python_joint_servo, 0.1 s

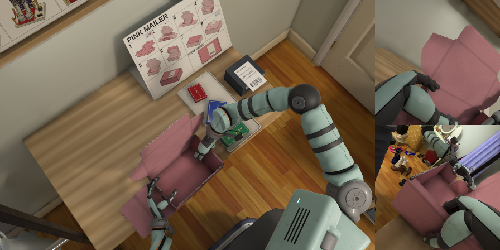R joints 118 41 -131 92 -6 33 78, 493 -55 887, 0 1 -100, -5 100 1, 30, tips 13 19 104, 18 63 105, 3 61 106. L joints 8 42 -20 119 35 -9 90, 479 142 934, 31 -95 -8, -94 -30 -14, 64, tips 15 -3 105, 17 -77 106, 6 -81 105. Torso joints 219. Base. Camera 217 257 2222, 28 -23 -93, -64 -77 0
right.servo_j([2.060, 0.724, -2.294, 1.604, -0.097, 0.584, 1.357])
right.gripper.move(0.030)
right.move_thumb(0.013, 0.019, 0.104)
right.move_index(0.018, 0.063, 0.105)
right.move_middle(0.003, 0.061, 0.106)
left.servo_j([0.146, 0.740, -0.342, 2.084, 0.618, -0.161, 1.563])
left.gripper.move(0.064)
left.move_thumb(0.015, -0.003, 0.105)
left.move_index(0.017, -0.077, 0.106)
left.move_middle(0.006, -0.081, 0.105)
torso.move(0.219)
base.move(0.000, 0.000, 0.000)

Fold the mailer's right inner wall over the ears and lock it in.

right.servo_j([2.056, 0.727, -2.290, 1.602, -0.097, 0.587, 1.352])
right.gripper.move(0.005)
right.move_thumb(0.014, 0.040, 0.098)
right.move_index(0.018, 0.050, 0.102)
right.move_middle(0.004, 0.054, 0.103)
left.servo_j([0.143, 0.738, -0.348, 2.077, 0.619, -0.154, 1.563])
left.gripper.move(0.067)
left.move_thumb(0.013, 0.000, 0.105)
left.move_index(0.017, -0.079, 0.105)
left.move_middle(0.003, -0.080, 0.105)
